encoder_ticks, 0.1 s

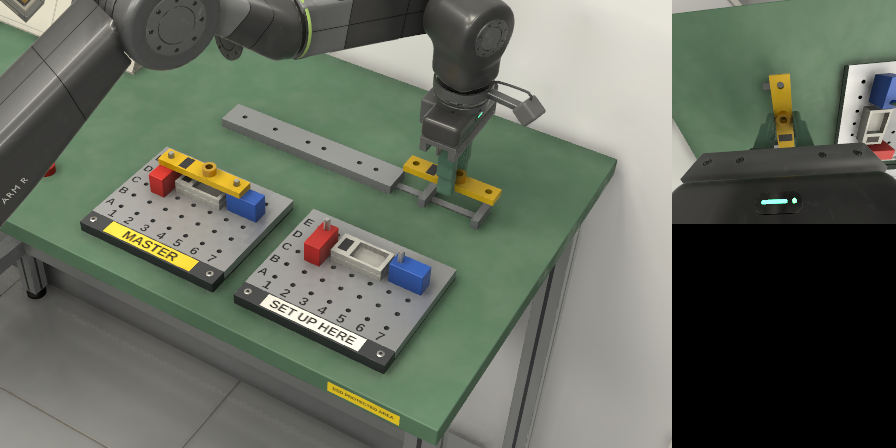R joints -2 67 32 0 80 -114, 790 -36 958, 1 1 -100, -90 -44 -1, 23. Torso joints 500. Base. Camera 96 -817 1836, 41 61 -68, 84 -54 2
2023,2812,2416,2052,2957,751,23,500,0,0,2048

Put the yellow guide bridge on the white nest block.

2029,2735,2528,2053,2925,745,13,500,0,0,2048
